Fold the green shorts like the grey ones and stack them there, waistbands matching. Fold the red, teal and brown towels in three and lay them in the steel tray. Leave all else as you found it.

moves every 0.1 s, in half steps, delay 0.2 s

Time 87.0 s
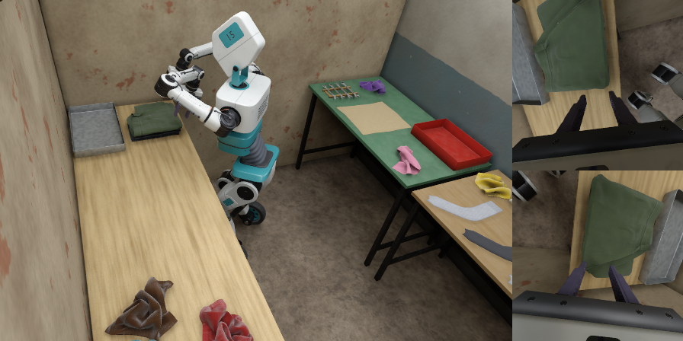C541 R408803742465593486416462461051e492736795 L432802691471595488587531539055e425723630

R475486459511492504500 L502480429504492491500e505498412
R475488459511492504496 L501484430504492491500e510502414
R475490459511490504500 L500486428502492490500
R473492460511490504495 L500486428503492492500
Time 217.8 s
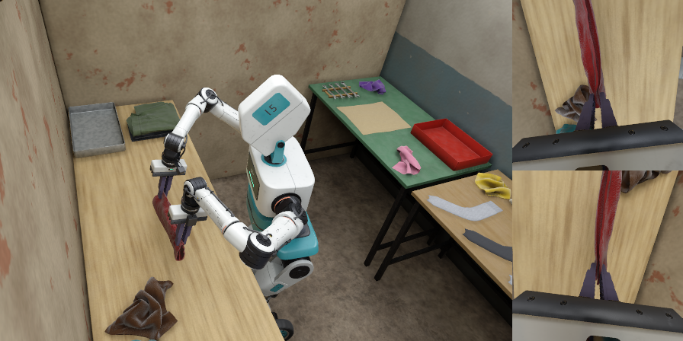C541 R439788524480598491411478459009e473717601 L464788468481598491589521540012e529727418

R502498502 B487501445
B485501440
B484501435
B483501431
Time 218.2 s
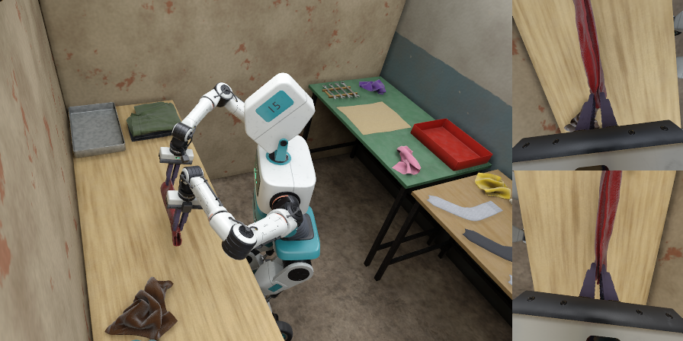C541 R443788545479598494406479474009e488717614 L459788485480598494594521525012e516727425

B482501427
R500500502500502500500 B481501424
R500500502 B481501422
L500500500 B481501420
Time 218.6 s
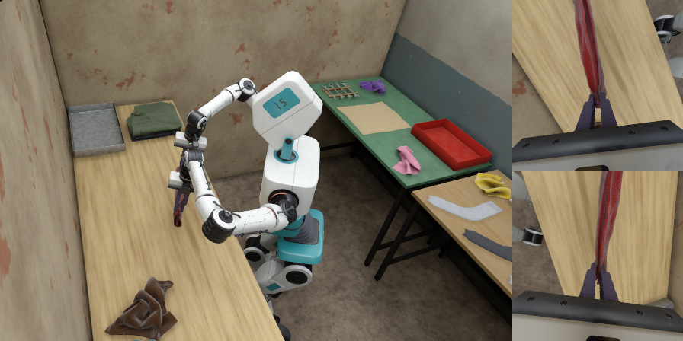C541 R453788568479598498403478492009e513717630 L458788506479598498598521507012e500727438

R500500500500502500500 B480502419
B479502418
L502500499501500502495 B480502418
B480501419
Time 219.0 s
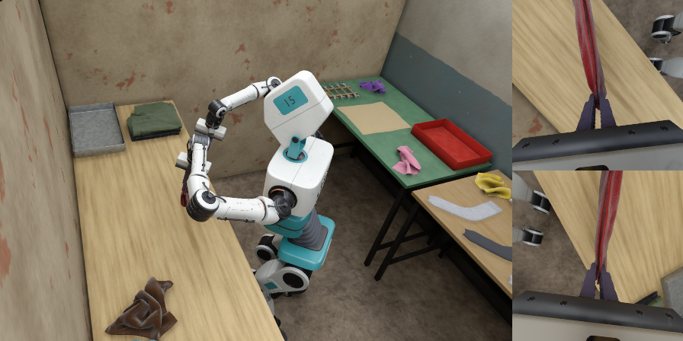C541 R475788599479598504404478520009e545717640 L462788538479598504596521480009e485727458

L498500501500500500500 B480501420
B481501421
B482502424
B482501428
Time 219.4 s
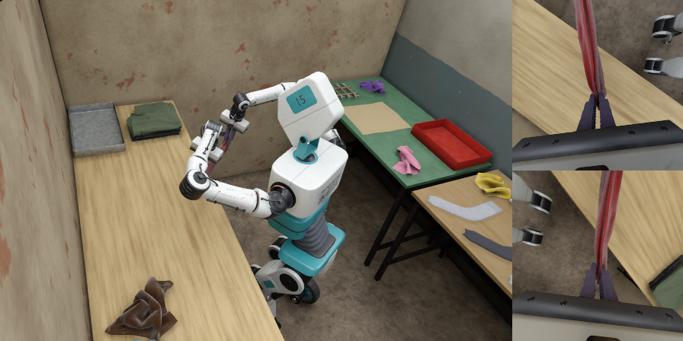C541 R498788618480598509411478540009e580717643 L472788561480598508589521460008e476727481

L500500497 B483501431
B484501435
B485501440
R498500499 B486501445
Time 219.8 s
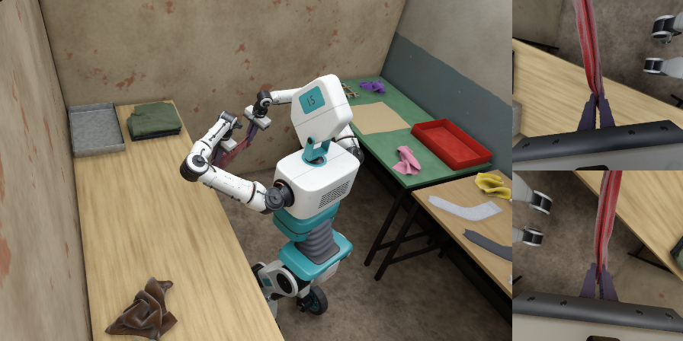C541 R528787633483598513424478561009e610717637 L489788584483598513576521439008e473727503

B488501451
B490500457
L498500499 B491500463
B492500469
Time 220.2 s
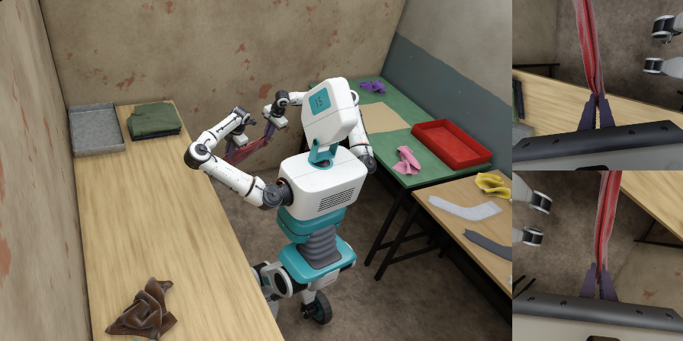C541 R549787638485598516435478573009e632717628 L503788597485598515565521427008e474727520

R498500499 B494500476
B496500484
R497500501 L498500499 B498500491
B501500497
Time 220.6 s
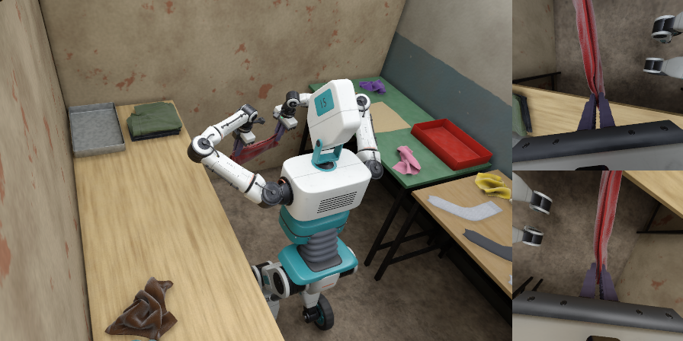C541 R561787639487598517442478578009e644717622 L511787602487598517558521422008e476727529

B506500500
B513500501
L499502502 B521500500
R499502502 B528500500
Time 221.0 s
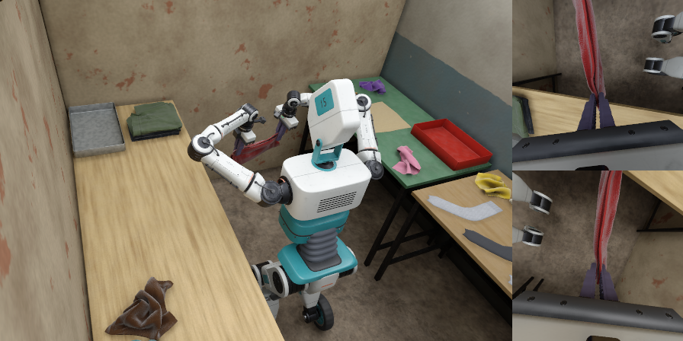C541 R561787640487598518443478579009e645717622 L511787603487598517558521421007e475727532

B535500500
B541500500
B547500500
B553500500
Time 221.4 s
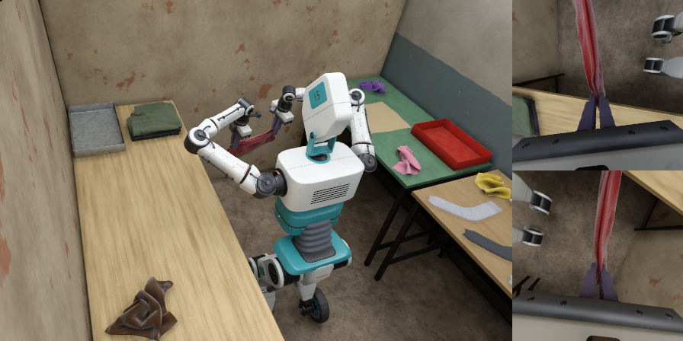C541 R556787653487598518443478579009e640717633 L505787616487598517558522421007e471727542

B558500500
B561500500
B564500500
B567500500
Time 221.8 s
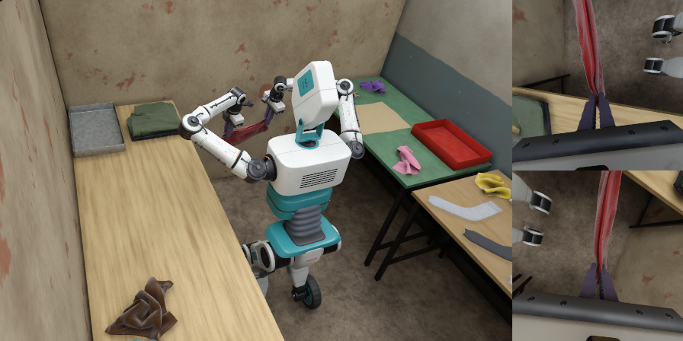C541 R546787676487598517443478579009e631717654 L496788639487598517558521421007e462727563

B569500500
B570500500
B570500500
B569500500
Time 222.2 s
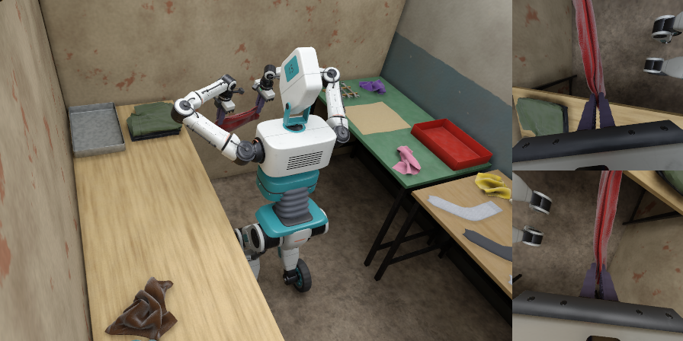C541 R534788703487598517443478579009e619717681 L484788666487598517558521421007e450727591

B568500500
B565500500
B562500500
B558500500
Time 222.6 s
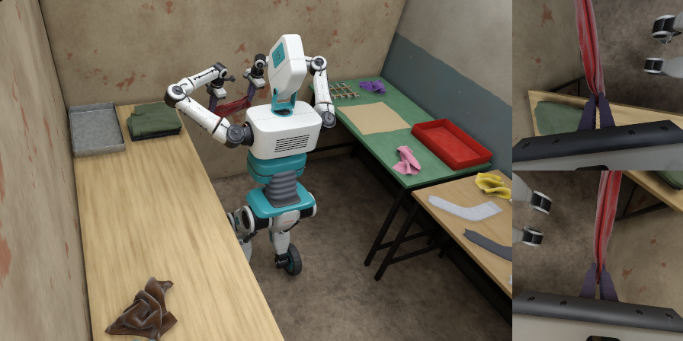C541 R522788732487598517442478579009e607717709 L472788695487598517558521421007e438727619

B553500500
B547500500
B542500499
B536500499
